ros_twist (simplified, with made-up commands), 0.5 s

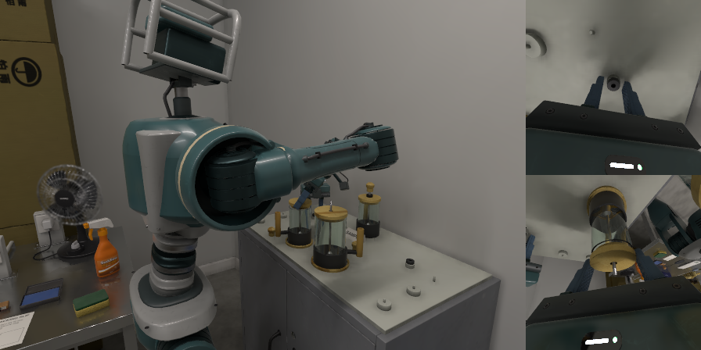R 422 106 161, -35 41 -84, -76 -66 -1, 73. L 598 255 37, 1 0 -100, 89 -45 1, 34. Base. Camera -146 -695 487, 46 86 -23, 88 -48 -2

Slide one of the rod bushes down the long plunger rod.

right_twist: {linear: {x: 0.000, y: 0.000, z: 0.000}, angular: {x: 0.00, y: 0.00, z: 0.00}}
right_gripper: {position: 0.063}
left_twist: {linear: {x: 0.000, y: 0.000, z: 0.001}, angular: {x: 0.00, y: 0.00, z: 0.00}}
left_gripper: {position: 0.000}
cmd_vel: {linear: {x: 0.000, y: 0.000}, angular: {z: 0.000}}
